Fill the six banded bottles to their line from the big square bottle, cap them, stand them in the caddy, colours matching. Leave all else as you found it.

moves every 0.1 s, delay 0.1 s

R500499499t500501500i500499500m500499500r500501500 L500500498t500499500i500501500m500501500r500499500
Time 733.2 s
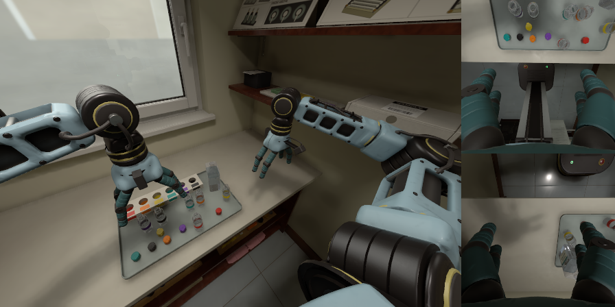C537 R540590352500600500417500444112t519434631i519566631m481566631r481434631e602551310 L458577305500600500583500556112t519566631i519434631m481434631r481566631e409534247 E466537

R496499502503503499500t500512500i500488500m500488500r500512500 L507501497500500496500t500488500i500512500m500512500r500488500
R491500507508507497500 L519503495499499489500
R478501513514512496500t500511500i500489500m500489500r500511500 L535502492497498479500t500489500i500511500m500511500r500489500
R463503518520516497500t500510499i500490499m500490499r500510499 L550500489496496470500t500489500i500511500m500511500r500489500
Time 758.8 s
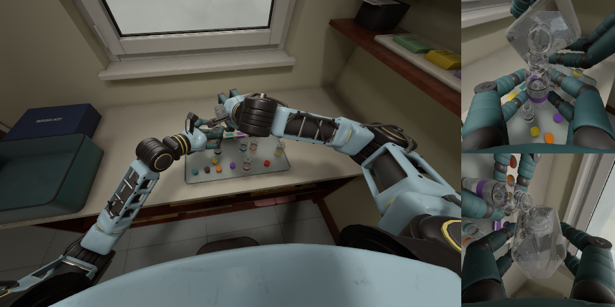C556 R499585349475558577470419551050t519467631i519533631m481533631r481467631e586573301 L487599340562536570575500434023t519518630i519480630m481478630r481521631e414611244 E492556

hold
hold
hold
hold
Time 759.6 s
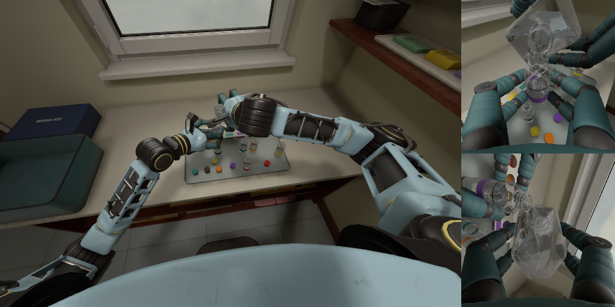C556 R499585349475558578470419550050t519467631i519533631m481533631r481467631e586573302 L487599340562536570575500434023t519518630i519480630m481478630r481521631e414611244 E492556

hold
hold
hold
hold
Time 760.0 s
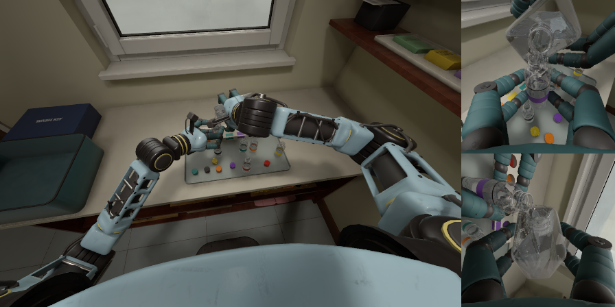C556 R499585349475558578470419551050t519467631i519533631m481533631r481467631e586573302 L487599340562536570575500434023t519518630i519480630m481478630r481521631e414611244 E492556

hold
hold
hold
hold
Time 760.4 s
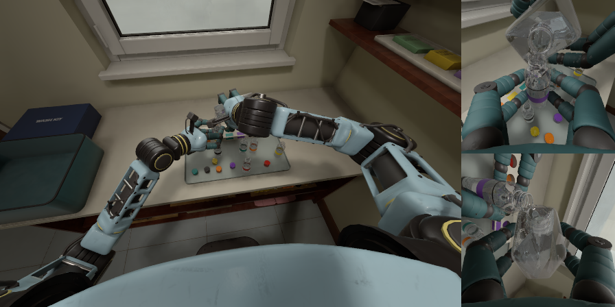C556 R499585349475558578470419551050t519467631i519533631m481533631r481467631e586573302 L487599340562536570575500434023t519518630i519480630m481478630r481521631e414611244 E492556

R500498499501500499500
hold
hold
hold
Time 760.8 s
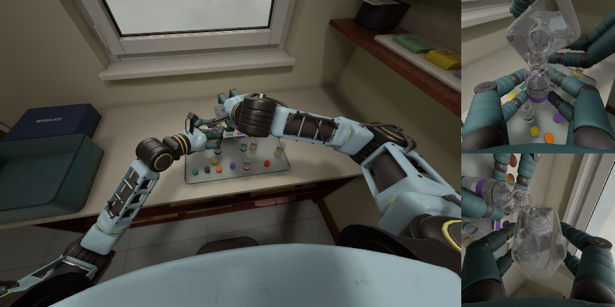C556 R499585349475558578470419550050t519467631i519533631m481533631r481467631e586572302 L487599340562536570575500434023t519518630i519480630m481478630r481521631e414611244 E492556

hold
hold
hold
hold
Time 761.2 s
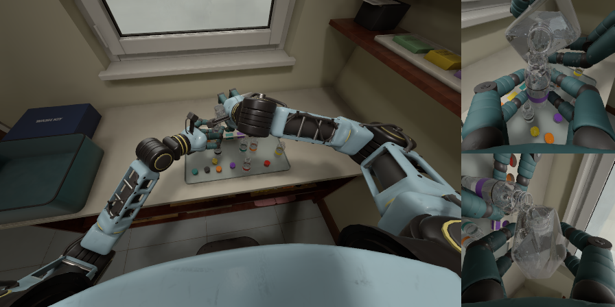C556 R499585349475558578469419550050t519467631i519533631m481533631r481467631e586572302 L487599340562536570575500434023t519518630i519480630m481478630r481521631e414611244 E492556

hold
hold
hold
hold
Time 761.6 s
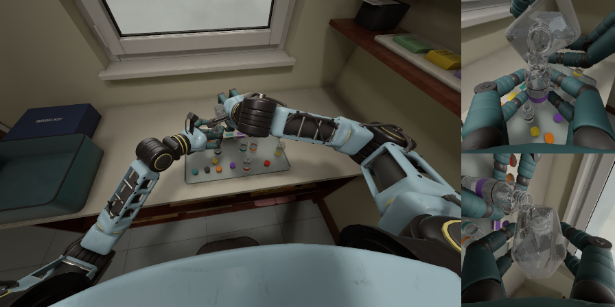C556 R499585349475558578469419550050t519467631i519533631m481533631r481467631e586572302 L487599340562536570575500434023t519518630i519480630m481478630r481521631e414611244 E492556

hold
R500499498500500501500
R500500498498500503500
R500501498496500505500
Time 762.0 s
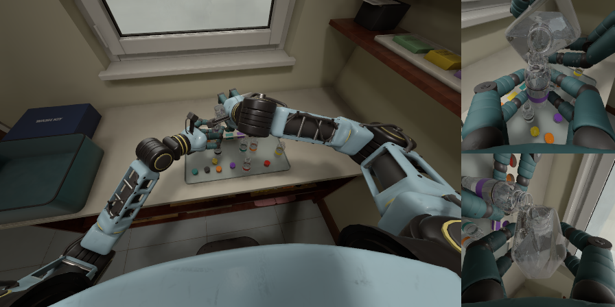C556 R499585349475558578470419550050t519467631i519533631m481533631r481467631e586572302 L487599340562536570575500434023t519518630i519480630m481478630r481521631e414611244 E492556

R500501498495500505500
R499501498
R499500498499500502500
hold
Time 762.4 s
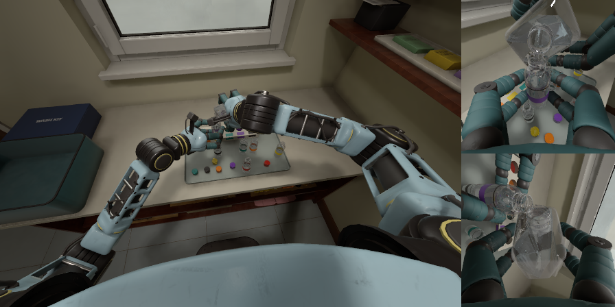C556 R498586349472560575474420555050t519467631i519533631m481533631r481467631e587573301 L487599340562536570575500434023t519518630i519480630m481478630r481521631e414611244 E492556

hold
hold
hold
hold
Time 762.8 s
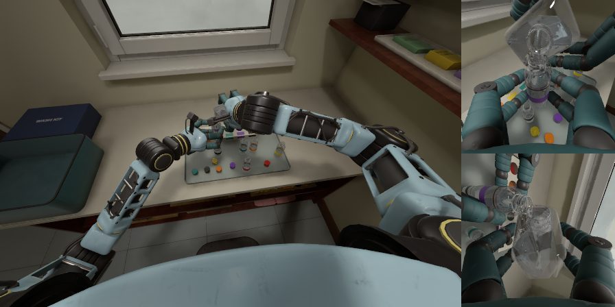C556 R498586349471560575475420555050t519467631i519533631m481533631r481467631e587574301 L487599340562536570575500434023t519518630i519480630m481478630r481521631e414611244 E492556

hold
hold
hold
hold
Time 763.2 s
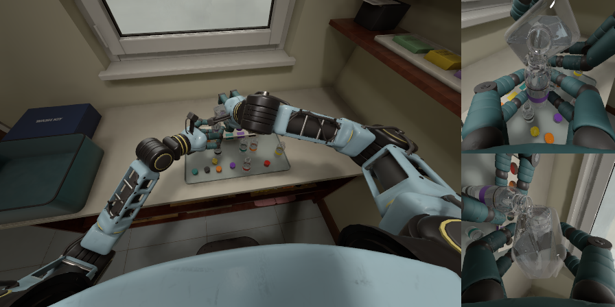C556 R498586349471560575475420555050t519467631i519533631m481533631r481467631e587574301 L487599340562536570575500434023t519518630i519480630m481478630r481521631e414611244 E492556

hold
R501494500 L492504492
R501491501 L482510487500499500500
R500491500 L466517488500497500500
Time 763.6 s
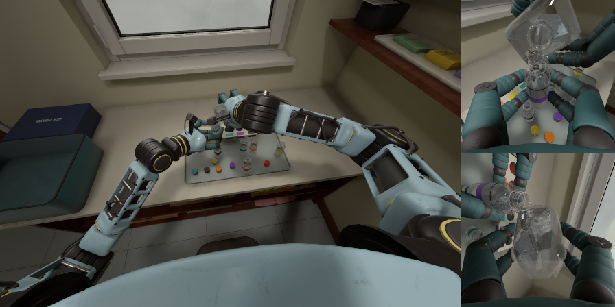C556 R498585349471560575475420555050t519467631i519533631m481533631r481467631e587573301 L486600339562537570575500434023t519518630i519480630m481478630r481521631e413611243 E492556

R500494499 L453522494499494500500
L441526502499490500500
L434528507500487501500
L431529510500484501500
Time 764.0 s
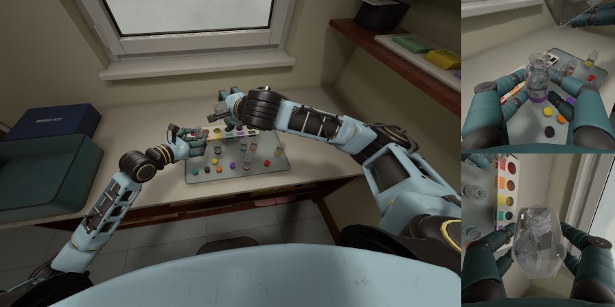C556 R503587350471560575475420554050t519467631i519533631m481533631r481467631e591576302 L474611338556537574580499440023t519518630i519480630m481478630r481521631e409612234 E492556

L430529511500482501500
L430529511500481501500e494495479
L430529510500480501500e497497483
L429530511500481501500e499499487
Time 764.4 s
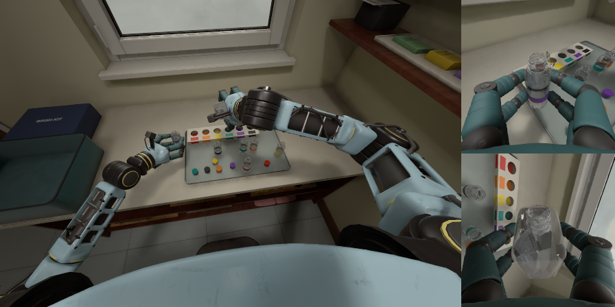C556 R503587350471560575475420554050t519467631i519533631m481533631r481467631e591576302 L450621343540537584590500457023t519518630i519480630m481478630r481521631e404609225 E492556

L430530511501482501500e501500492
L433529511501484501500e499499498
L439529510501486501500e496497503
L452529510500490500500e495497509
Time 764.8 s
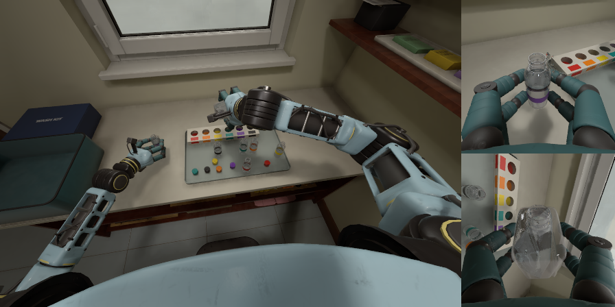C556 R503587350471560575475420554050t519467631i519533631m481533631r481467631e591576302 L428630346525537590596500473023t519518630i519480630m481478630r481521631e403608221 E492556

L466529511500493500500e495497513
L481526510e498499514
L492521508
L499513504
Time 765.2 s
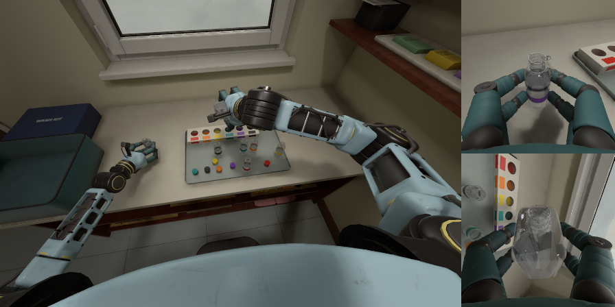C556 R503587350471560575475420555050t519467631i519533631m481533631r481467631e591576302 L414641351516537592598500483023t519518630i519480630m481478630r481521631e401606225 E492556

hold
hold
hold
hold
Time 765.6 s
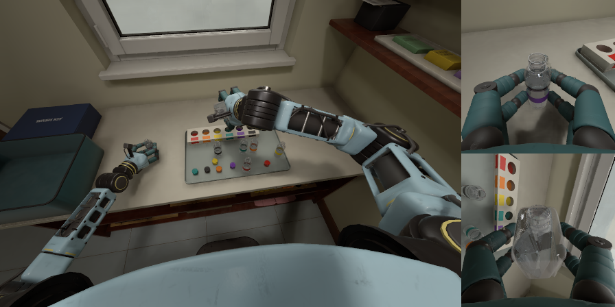C556 R503587350471560575475420554050t519467631i519533631m481533631r481467631e591576302 L414644352516537592599501483023t519518630i519480630m481478630r481521631e401606226 E492556

hold
hold
hold
hold
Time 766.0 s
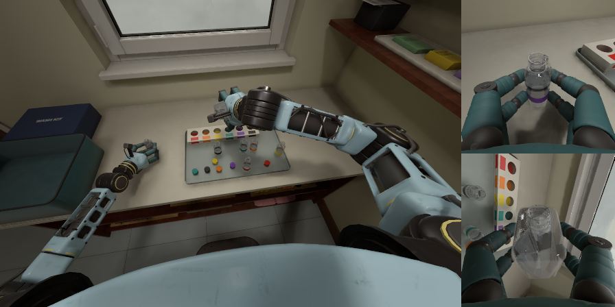C556 R503587350471560575475420555050t519467631i519533631m481533631r481467631e591576302 L414644352515537592599501483023t519518630i519480630m481478630r481521631e401606226 E492556

hold
hold
hold
hold
